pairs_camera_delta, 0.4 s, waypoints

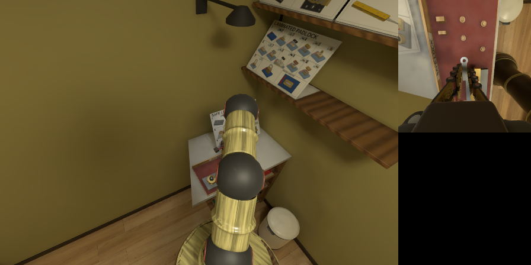R 173 194 1176, 0 70 72, 45 64 -62, 13. Base. Camera 1084, 0 -70 -71

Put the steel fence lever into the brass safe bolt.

position x=-44 y=+48 z=-46 rotation rx=-0.5 ry=-0.2 rz=+0.2 grip=-13 | base forward=+0 left=+0 turn_left=+0.0
